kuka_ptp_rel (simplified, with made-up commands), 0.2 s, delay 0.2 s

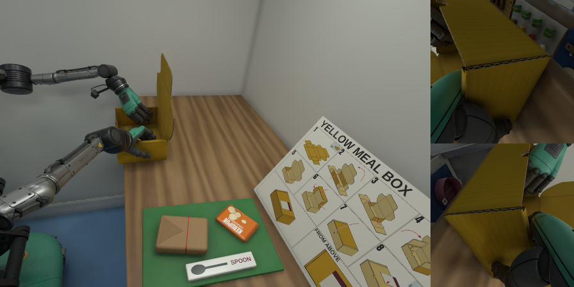R joints 89 38 -95 99 52 -27 -15, 600 -1 834, 62 2 -78, 10 99 10, 4, tips 15 39 122, 21 58 123, 3 59 124, -13 61 120, -27 63 109. L joints 44 43 -27 91 72 -62 -94, 631 230 824, 68 8 -73, 7 98 17, 4, tips 13 -39 123, 21 -58 124, 5 -57 124, -13 -56 120, -27 -58 109. Torso joints 191. Base. Camera 500 -640 1350, 39 72 -58, 91 -39 13

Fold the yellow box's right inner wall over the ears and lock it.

R: PTP_REL {A1 -0.76, A2 0.07, A3 0.72, A4 0.12, A5 -1.11, A6 -0.03, A7 1.03}
R: GRIP(0.2)
R: SET_index({index_x -0.1, index_y 0.0, index_z 1.0})
L: GRIP(0.0)
